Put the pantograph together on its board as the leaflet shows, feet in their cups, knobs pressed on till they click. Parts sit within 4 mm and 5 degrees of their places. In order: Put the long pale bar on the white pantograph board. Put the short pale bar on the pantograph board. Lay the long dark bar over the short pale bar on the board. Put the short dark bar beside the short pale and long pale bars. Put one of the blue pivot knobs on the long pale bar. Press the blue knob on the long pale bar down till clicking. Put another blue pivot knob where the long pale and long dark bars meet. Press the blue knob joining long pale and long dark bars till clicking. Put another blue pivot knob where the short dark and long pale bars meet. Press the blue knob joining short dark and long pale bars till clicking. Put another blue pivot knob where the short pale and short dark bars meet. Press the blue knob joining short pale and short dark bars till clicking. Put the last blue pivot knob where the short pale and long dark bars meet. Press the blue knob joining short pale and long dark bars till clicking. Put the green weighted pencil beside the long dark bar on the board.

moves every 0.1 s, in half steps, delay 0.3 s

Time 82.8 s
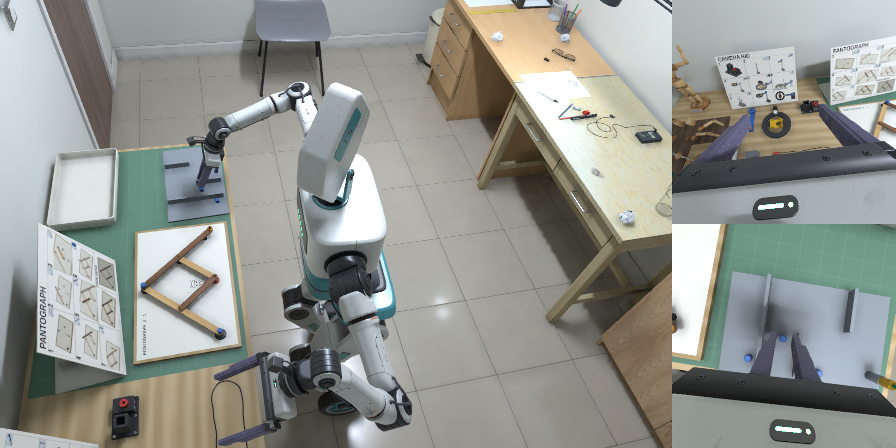C552 R403867578467594491475500597028e493789615 L460787343418556486480496598128e559810353

R499524498
R500534497
R500536500
R500530500
R500522500
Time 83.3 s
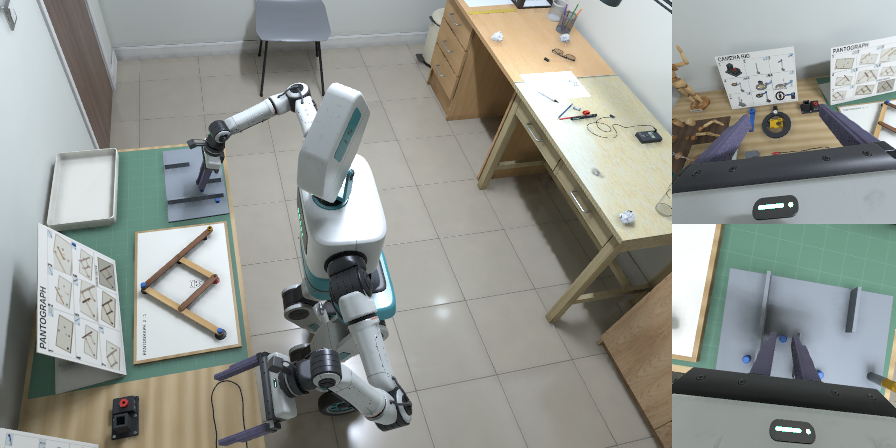C552 R403870578466594492475499597028e492790615 L460787343418556486480496598128e559810353

R500510500
hold
hold
R500500500500500500472
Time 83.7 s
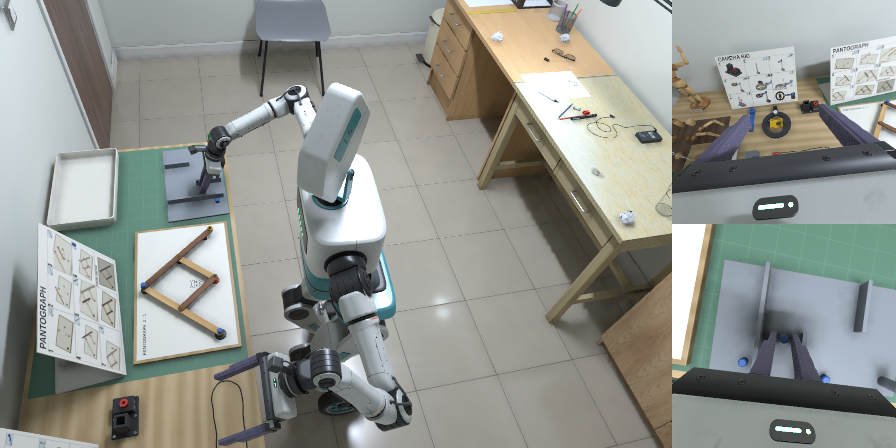C552 R403876578466594492475499597028e491792615 L460787343418556486480496598128e559810353

hold
hold
hold
hold
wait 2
